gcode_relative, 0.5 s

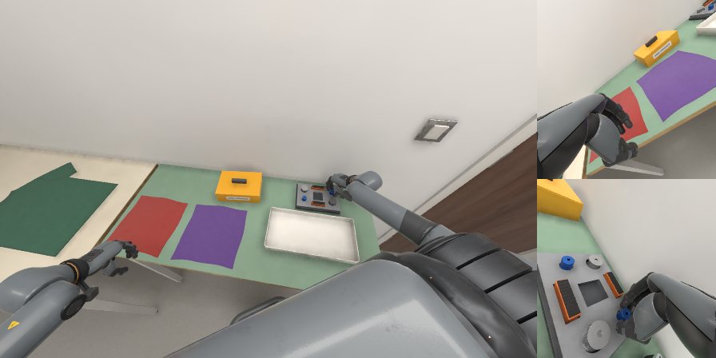R 468 -491 41, 3 -2 -100, 100 -1 3, 18, tips 16 29 123, 25 65 125, 6 62 125, -13 42 57. L 429 333 131, 0 0 -100, -90 43 0, 24, tips 17 -26 123, 25 -67 124, 6 -67 124, -13 -41 66. Base. Camera 121 -28 739, 59 -23 -78, -36 -93 0

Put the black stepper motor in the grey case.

T1 G91 G1 X0.0 Y0.0 Z0.0 A0.0 B0.0 C0.0 S24.9
T1 M100 (thumb) 0.0 -1.1 0.0
T1 M100 (middle) 0.0 2.4 0.0
T1 M100 (ring) -0.1 -1.2 8.1
T2 G91 G1 X0.0 Y0.0 Z0.0 A0.0 B0.0 C0.0 S24.8
